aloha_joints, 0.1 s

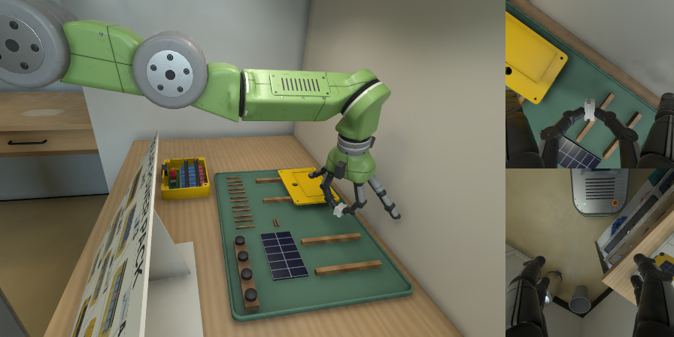R joints -20 -43 87 74 105 165 35, 377 -90 946, 0 0 -100, 0 100 0, 126, tips 18 -74 147, 18 74 147, -18 74 147, -18 -74 147. L joints 48 50 18 21 144 95 -82, 490 702 879, 2 21 -98, 99 -11 0, 126, tips 18 102 129, 18 -104 128, -18 -13 146, -18 13 146. Torso joints 718. Base. Camera 628 169 1237, -53 69 -49, 78 63 5
[0.841, 0.878, 0.307, 0.370, 2.518, 1.650, -1.436, 1.00, 0.018, 0.102, 0.129, 0.018, -0.104, 0.128, -0.018, -0.013, 0.146, -0.018, 0.013, 0.146, -0.342, -0.750, 1.516, 1.297, 1.837, 2.872, 0.608, 1.00, 0.018, -0.074, 0.147, 0.018, 0.074, 0.147, -0.018, 0.074, 0.147, -0.018, -0.074, 0.147, 0.718, 0.000, 0.000, 0.000]

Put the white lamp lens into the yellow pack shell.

[0.925, 0.889, 0.299, 0.367, 2.517, 1.653, -1.434, 1.00, 0.018, 0.102, 0.130, 0.018, -0.104, 0.128, -0.018, 0.006, 0.138, -0.018, -0.006, 0.138, -0.343, -0.750, 1.518, 1.296, 1.836, 2.872, 0.608, 1.00, 0.018, -0.074, 0.147, 0.018, 0.074, 0.147, -0.018, 0.074, 0.147, -0.018, -0.074, 0.147, 0.718, 0.000, 0.000, 0.000]
